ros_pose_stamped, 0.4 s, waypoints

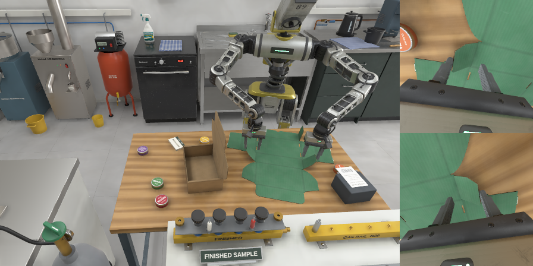R 501 -85 64, 0 4 -100, 0 -100 -4, 56. L 501 199 65, 0 -5 -100, 1 -100 5, 56. Base. Camera 1501 -129 883, -78 -18 -61, -23 97 1
right_pose: {position: {x: 0.5014, y: -0.0846, z: 0.0643}, orientation: {x: -1.000, y: 0.001, z: -0.001, w: 0.021}}
right_gripper: {position: 0.0558}
left_pose: {position: {x: 0.5014, y: 0.1993, z: 0.0650}, orientation: {x: 1.000, y: 0.003, z: 0.001, w: 0.024}}
left_gripper: {position: 0.0559}
base: {forward: 0.0000, left: 0.0000, turn_left: 0.000}

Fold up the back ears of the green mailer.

right_pose: {position: {x: 0.5010, y: -0.0491, z: 0.0817}, orientation: {x: -0.991, y: 0.002, z: 0.000, w: 0.135}}
right_gripper: {position: 0.0550}
left_pose: {position: {x: 0.5010, y: 0.1629, z: 0.0822}, orientation: {x: 0.991, y: 0.002, z: -0.001, w: 0.136}}
left_gripper: {position: 0.0550}
